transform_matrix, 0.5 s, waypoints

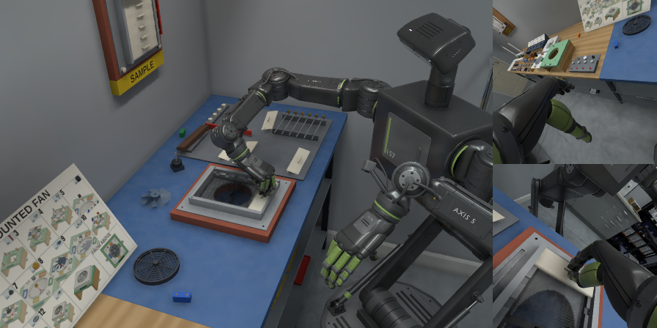R 402 -243 870, -3 4 -100, -71 70 5, 0, tips 15 40 124, 23 54 126, 7 54 125, -10 43 56, -22 41 51. L 441 252 1033, 0 0 -100, -100 0 0, 96, tips 15 12 123, 21 -106 124, 4 -106 125, -13 -107 122, -28 -104 102. Base. Camera 885 783 1744, -32 -76 -56, -91 41 -3
right matrix: -0.703 -0.710 -0.026 0.402 -0.711 0.702 0.042 -0.243 -0.011 0.048 -0.999 0.870; gripper: 0.000; thumb: 0.015 0.040 0.124; index: 0.023 0.054 0.126; middle: 0.007 0.054 0.125; ring: -0.010 0.043 0.056; little: -0.022 0.041 0.051
left matrix: 0.000 -1.000 -0.002 0.441 -1.000 0.000 0.000 0.252 0.000 0.002 -1.000 1.033; gripper: 0.096; thumb: 0.015 0.012 0.123; index: 0.021 -0.106 0.124; middle: 0.004 -0.106 0.125; ring: -0.013 -0.107 0.122; little: -0.028 -0.104 0.102
base: 0.000 0.000 0.000

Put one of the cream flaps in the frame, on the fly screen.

right matrix: -0.704 -0.710 -0.024 0.402 -0.710 0.702 0.042 -0.245 -0.014 0.047 -0.999 0.887; gripper: 0.015; thumb: 0.015 0.033 0.124; index: 0.024 0.063 0.125; middle: 0.007 0.062 0.125; ring: -0.010 0.040 0.059; little: -0.022 0.039 0.056
left matrix: 0.000 -1.000 -0.003 0.441 -1.000 0.000 0.001 0.251 -0.001 0.003 -1.000 1.033
